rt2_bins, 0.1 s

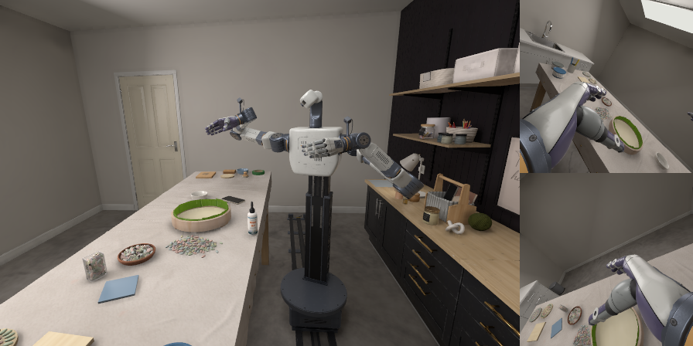R 381 -465 458, 90 -6 -43, -6 -100 1, 96, tips 15 -12 123, 21 106 124, 4 106 125, -13 107 122, -28 104 102. L 444 62 385, -1 -96 -29, -98 6 -17, 96, tips 15 12 123, 21 -106 124, 4 -106 125, -13 -107 122, -28 -104 102. Base. Camera 1511 329 543, -88 -42 -24, -42 91 -2

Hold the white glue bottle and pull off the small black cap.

0 128 128 128 128 128 128 0 128 128 128 128 128 128 128 128 128 128 128 128 128 128 128 128 128 128 128 128 128 0 128 128 128 128 128 128 128 128 128 128 128 128 128 128 128 129 128 128
